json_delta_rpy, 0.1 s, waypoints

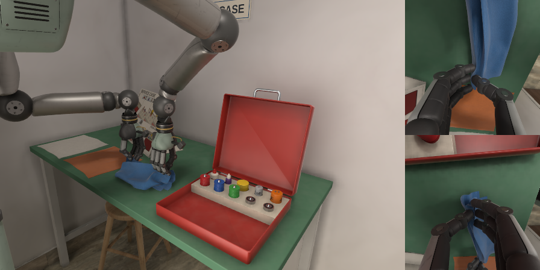R 425 -92 70, -1 -1 -100, -100 0 1, 1, tips 0 -8 143, 23 6 145, 0 11 147, -23 7 145. L 421 95 70, 0 1 -100, -100 1 0, 0, tips 0 7 143, 23 -4 145, 0 -10 147, -23 -5 145. Base. Camera -170 -696 481, 76 56 -31, 60 -80 2

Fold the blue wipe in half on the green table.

{"right": {"position": {"x": 19.1, "y": 0.1, "z": -15.4}, "rotation": {"roll": 0.0, "pitch": -0.7, "yaw": -0.1}, "grip": 0.00, "thumb": {"thumb_x": 0.0, "thumb_y": 4.9, "thumb_z": -2.1}, "index": {"index_x": 0.0, "index_y": -0.3, "index_z": 0.2}, "middle": {"middle_x": 0.0, "middle_y": -5.9, "middle_z": -2.0}, "ring": {"ring_x": 0.0, "ring_y": -0.2, "ring_z": -0.1}}, "left": {"position": {"x": 19.2, "y": -0.4, "z": -14.5}, "rotation": {"roll": -0.1, "pitch": 0.3, "yaw": -0.1}, "thumb": {"thumb_x": 0.0, "thumb_y": -4.1, "thumb_z": -1.7}, "index": {"index_x": 0.0, "index_y": -0.7, "index_z": 0.0}, "middle": {"middle_x": 0.0, "middle_y": 6.1, "middle_z": -2.0}, "ring": {"ring_x": 0.0, "ring_y": -0.2, "ring_z": 0.0}}, "base": {"forward": 0.1, "left": 0.0, "turn_left": 0.0}}
